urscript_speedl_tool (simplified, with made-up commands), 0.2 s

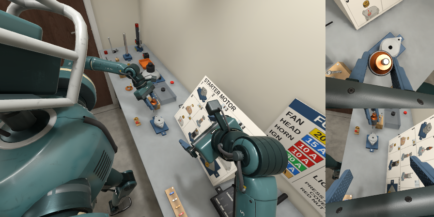R 118 360 262, -22 66 72, 76 -34 55, 110. L -31 555 567, 50 82 -28, -48 0 -88, 39. Base. Camera 673, 2 71 70, 100 -3 0

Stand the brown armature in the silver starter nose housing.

right: speedl(in_tool([0.000, 0.000, 0.000, 0.00, 0.00, 0.00]), a=5)
right: rq_move(0)
left: speedl(in_tool([0.038, 0.022, 0.028, 0.00, 0.00, 0.00]), a=5)
left: rq_move(255)
set_base([0.000, 0.000, 0.00])
